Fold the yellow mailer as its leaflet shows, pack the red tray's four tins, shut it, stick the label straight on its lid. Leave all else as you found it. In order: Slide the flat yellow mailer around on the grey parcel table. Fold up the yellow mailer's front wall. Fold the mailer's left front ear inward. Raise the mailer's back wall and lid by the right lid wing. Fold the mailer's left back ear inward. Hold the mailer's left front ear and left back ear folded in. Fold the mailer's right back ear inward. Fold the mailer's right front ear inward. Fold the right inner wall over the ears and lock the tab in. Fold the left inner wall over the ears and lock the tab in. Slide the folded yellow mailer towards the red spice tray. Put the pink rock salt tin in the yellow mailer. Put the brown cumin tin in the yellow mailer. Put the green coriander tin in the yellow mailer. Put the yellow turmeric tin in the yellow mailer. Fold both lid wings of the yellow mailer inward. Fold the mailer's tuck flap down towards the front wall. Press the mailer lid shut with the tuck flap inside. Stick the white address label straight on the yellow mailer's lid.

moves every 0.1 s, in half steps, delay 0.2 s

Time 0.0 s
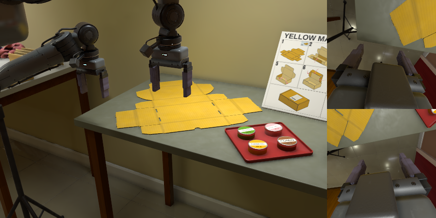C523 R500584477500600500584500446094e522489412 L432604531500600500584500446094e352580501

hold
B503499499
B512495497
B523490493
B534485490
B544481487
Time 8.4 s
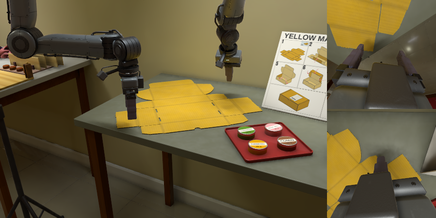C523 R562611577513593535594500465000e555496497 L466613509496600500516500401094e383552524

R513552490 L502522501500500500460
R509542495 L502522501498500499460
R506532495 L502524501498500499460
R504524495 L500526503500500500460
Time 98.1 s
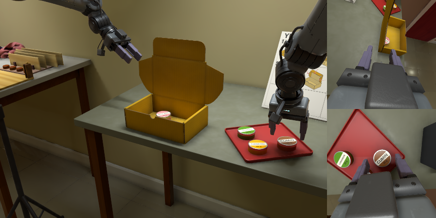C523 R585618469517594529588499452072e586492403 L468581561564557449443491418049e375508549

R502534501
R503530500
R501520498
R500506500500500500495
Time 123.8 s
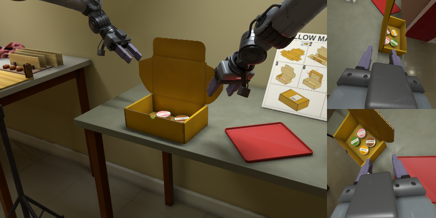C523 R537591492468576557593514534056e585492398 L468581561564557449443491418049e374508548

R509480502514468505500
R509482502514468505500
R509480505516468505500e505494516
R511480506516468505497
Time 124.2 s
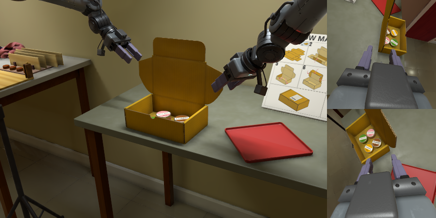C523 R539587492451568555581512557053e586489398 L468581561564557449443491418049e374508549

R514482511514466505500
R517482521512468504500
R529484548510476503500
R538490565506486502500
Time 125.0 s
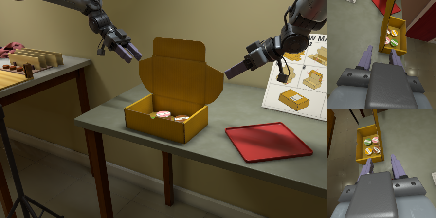C523 R548581504431557544556505583050e587492412 L468581561564557449443491418049e375508548

R484514511 L514512485501500498500
R467528520499500502496 L526526469502498497497
R460534522 L530532465504498498500
R465530523500502500478 L529528469
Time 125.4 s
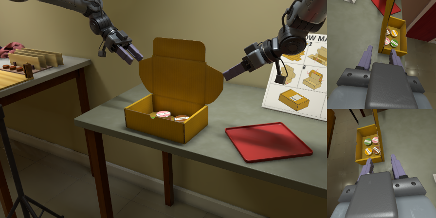C523 R546583505430557543556505583050e587493414 L470583558565557449443492418049e375509548

R470526520 L529524475
R476520515 L525520481500500500483
R485512509 L513512490
L504504498
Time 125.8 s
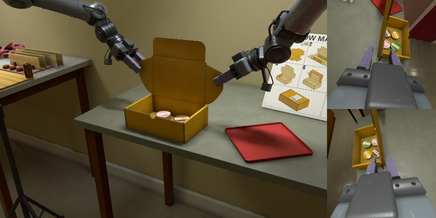C523 R538589510430557543556506582028e585499419 L476589552566557451444494418038e377514546

R500500500
R500498500499500502478 L500500500500500500478
hold
R500500500
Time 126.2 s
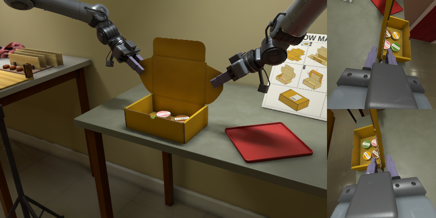C523 R537590511430557544556506582028e585500420 L477590551565557451444494418021e378515545

hold
hold
L500500500500500500497
hold
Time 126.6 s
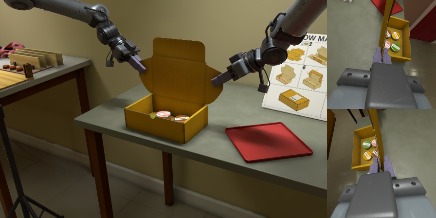C523 R537590511430557543556506582009e585500421 L477590551565557451444494418007e378515545

hold
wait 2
R498500496500514497500 L498500496500484500500
R495500494500530497500 L496500492502468501500
R489502489498536499500e501494450 L491500485502464501500
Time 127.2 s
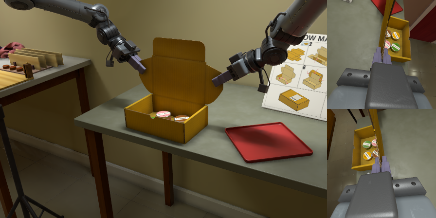C523 R537590511431557544557506582006e585500421 L478590551566557452445494417006e378515545

R490500490498538499500 L493500487502464501500
R489502491500538497500 L495500486502464501500
R487502490502536497500 L497500485503464500500
R486502489505536496500 L497500485505464496500
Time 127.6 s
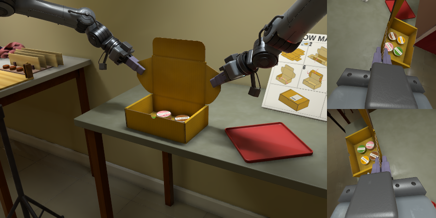C523 R535590509447559561577505563006e585499410 L476590549576559472469495405006e364518537

R483502489506536495500 L496502482506464495500
R483502489506536495500 L496502482506464495500
R483502492508534496500 L499502482506464495500
R484504495508534496500 L499502482505466494500
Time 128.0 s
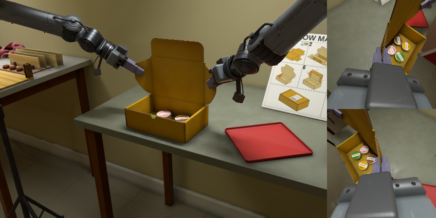C523 R533590506468558575592500540006e583501403 L475590546582557497497500400006e353520527

R484504495508536496500 L501502483505466494500
R482504497508536499500 L503502482505466494500
R482504497510534497500 L503502482503466492500e502532451
R482504497510534497500 L503504482505466491500e510536447
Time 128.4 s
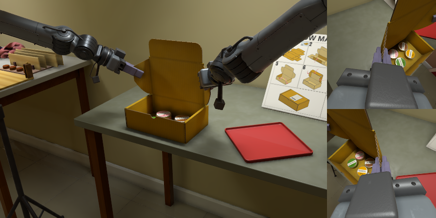C523 R530591505491554584599496513006e578508400 L474591542581554522524504403006e348524517

R482504497510534497500e450566512 L503504482505466491500
R482504497511534499500 L505504481505466491500
R483504499511534499500 L505504484505466491500
R483504499510534500500 L505504484503466490500
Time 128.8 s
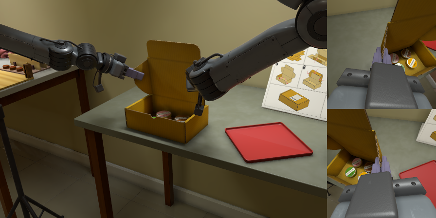C523 R526591503515548586599495486006e569521400 L474591539575548546549506413006e350532504

R484504501510534500500e414568504 L507504485503466490500
R484504501511536499500e403564499 L509504485503466490500
R483504502513536500500e396558498 L509504485504466488500
R485504503512534501500e393550498 L508504486503466487500
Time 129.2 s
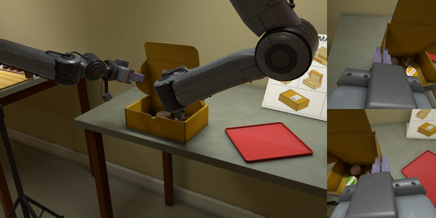C523 R523592503537542583592497460006e553536402 L475592536563542566571504430006e358541489

R486504502513532500500e396540498 L508504486503470487500
R486508495518522493500e411526495 L502510484512480484500
R486514489525510487500e429514491 L496516482522490481500
R487518485529502482500e436510491 L492520481526498479500
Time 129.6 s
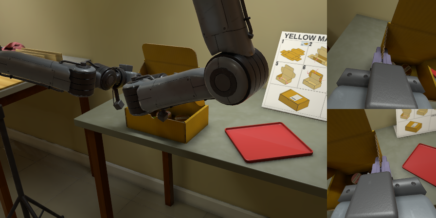C523 R521593503555535575580501440006e530547401 L476593533550535579585499447006e370548474

R488520486529500479500e433510499 L492522481529500479500
R490522487529500479500e427510512 L492524484530500480500
R490522487527500481500e426508521 L495522486527502481500
R492514491516500489500 L499514489516502489500
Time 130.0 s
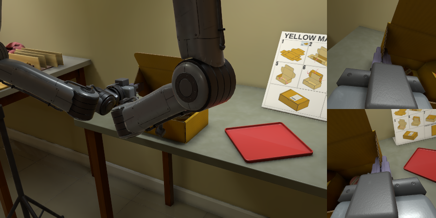C523 R518598500562508578578504438006e515550400 L474598529549508587587496451006e377549469

hold
hold
hold
L502500497500500500512
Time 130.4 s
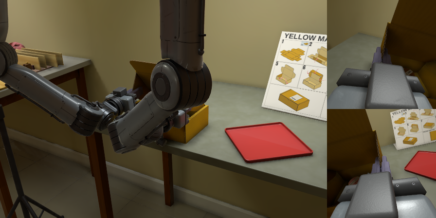C523 R517600498562496578578505438006e505551403 L473600528550496586586495450006e384551466

hold
hold
hold
hold
hold
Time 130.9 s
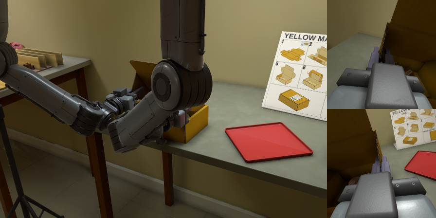C523 R517600498562496578578505438006e505551403 L473600528550496587586495450018e384551466

L489502484500502500500
L472504458502504501500
L453502439503504502500
L445498440502504504500
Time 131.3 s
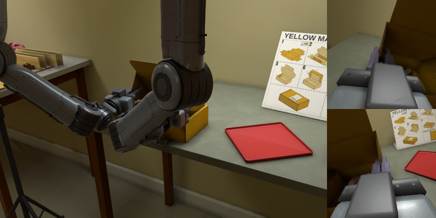C523 R517600498562497578578505438006e505551403 L473600527551496586586495449018e383550465

R501500498501500498500 L436488471502504504500
R500500500 L424472517e420478529
L430456545502508504505
L457444546501518511500
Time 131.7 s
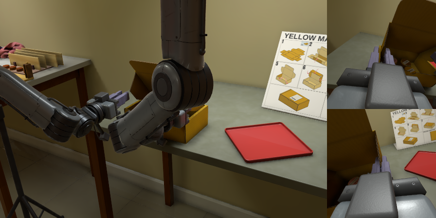C523 R517600498562496579579505438006e505551403 L459598516554496584584498446018e372547461

L490440533502526517511
L515442519504530521500
L527446514504532521516
R500500500 L531448512504532521500
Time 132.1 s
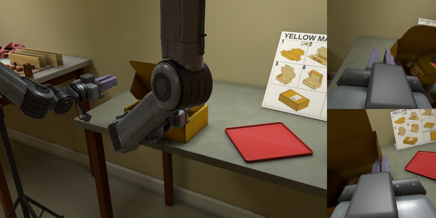C523 R517600498562496578578505438006e505551403 L452586525566501575575506434027e351539477

L531448512504532521506
L530448510503532520500
L530450510501532521506
L531452509503532522500
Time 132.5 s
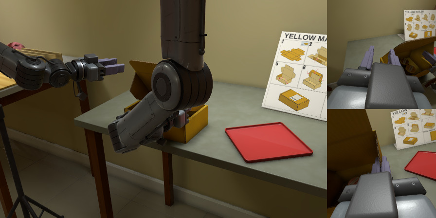C523 R517600498562496578578505438006e505551403 L459575527581512558555519419041e341528494

L534458506504532521503
L536466500503532520500
L536476492501532521500
L535484487503532522500
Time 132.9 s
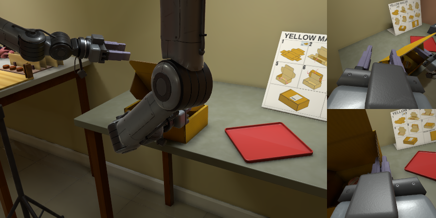C523 R517600498562496578578505438006e505551403 L465566529589523540533527410050e336516509

L537494481504532521500
L541500476501532521500
L542504472501532521500
L542506472503532522500e546510545
